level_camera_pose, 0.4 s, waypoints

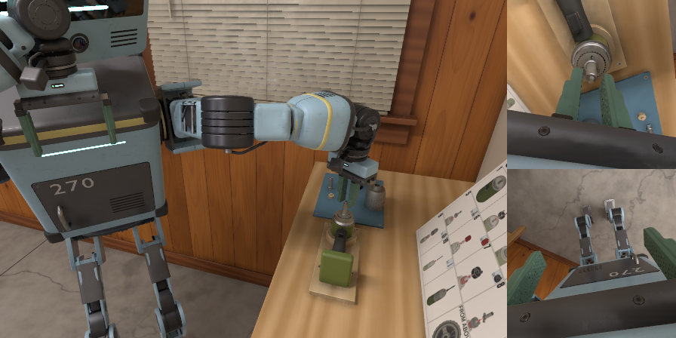R -317 245 550, 0 100 0, -92 0 -40, 110. L 227 478 707, -1 100 0, -60 0 80, 21. Base. Camera 615, -1 48 88, 100 1 0
R421561387500600500408500460110 L557620427499600500440500580021 B500500500

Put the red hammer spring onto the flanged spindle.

L566616439500600500440500580027
